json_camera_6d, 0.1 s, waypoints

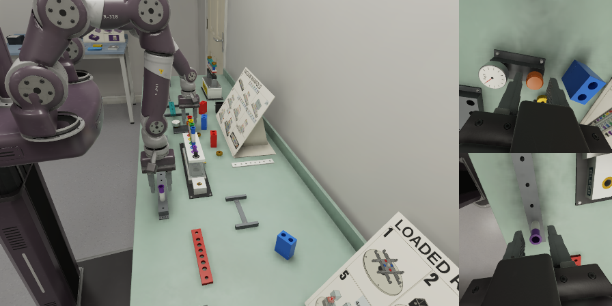R -213 105 869, -4 85 53, 97 -9 22, 40. L -192 -157 1340, -4 85 52, 97 -9 22, 42. Base. Camera 1436, 4 -85 -53
{"right": {"position": [-0.213, 0.105, 0.869], "rotation": [-0.240, -0.522, 0.819, 0.970, -0.094, 0.225], "gripper": 0.040}, "left": {"position": [-0.192, -0.157, 1.340], "rotation": [-0.236, -0.518, 0.822, 0.971, -0.089, 0.222], "gripper": 0.042}, "base": [0.000, 0.000, 0.000]}

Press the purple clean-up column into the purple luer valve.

{"right": {"position": [-0.214, 0.114, 0.874], "rotation": [-0.247, -0.516, 0.820, 0.968, -0.103, 0.227], "gripper": 0.040}, "left": {"position": [-0.193, -0.152, 1.344], "rotation": [-0.236, -0.519, 0.822, 0.971, -0.092, 0.221], "gripper": 0.042}, "base": [0.000, 0.000, 0.000]}
